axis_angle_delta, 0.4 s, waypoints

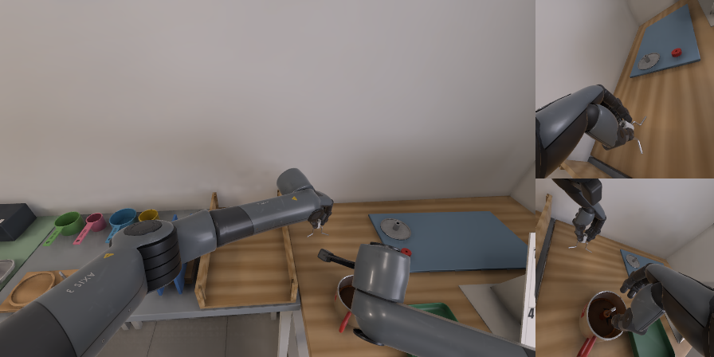R 483 -178 129, 4 -1 -100, 87 -49 4, 44, tips 17 17 124, 26 77 125, 6 77 124, -13 41 67. L 696 -93 87, 3 -2 -100, -74 68 -3, 9, tips 17 -32 123, 24 -57 124, 6 -58 124, -14 -43 57. Base. Camera 137 9 649, 81 8 -59, 10 -99 0

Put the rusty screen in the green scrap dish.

right position: 0.4 -0.2 -0.3; gripper: 4.6; thumb: 0.0 -0.1 0.0; index: 0.0 0.1 0.0; middle: 0.0 0.1 0.0; ring: 0.0 0.0 0.0
left position: 0.0 0.0 0.0; gripper: 0.0; thumb: 0.2 -1.3 -0.4; index: 0.0 0.6 -0.2; middle: 0.0 0.7 -0.3; ring: 0.0 0.0 0.0
base: 0.0 0.0 0.0
